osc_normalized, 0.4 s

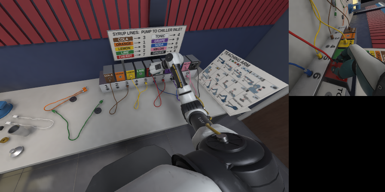R 610 -355 136, 61 -8 -79, 13 99 0, 2, tips 17 35 124, 17 59 125, 7 45 62, -10 43 55, -22 42 51. Base. Head -25 48. Camera 79 -38 600, 58 -28 -76, -42 -91 1

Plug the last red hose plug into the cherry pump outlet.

[0.041, -0.012, 0.000, 0.000, 0.000, 0.000, 1.00, 0.000, 0.000, 0.000, 0.000, 0.000, 0.000, 0.000, 0.000, 0.000, 0.000, 0.000, 0.000, 0.000, 0.000, 0.000, 0.000, 0.000, 0.000, 0.000, 0.000]
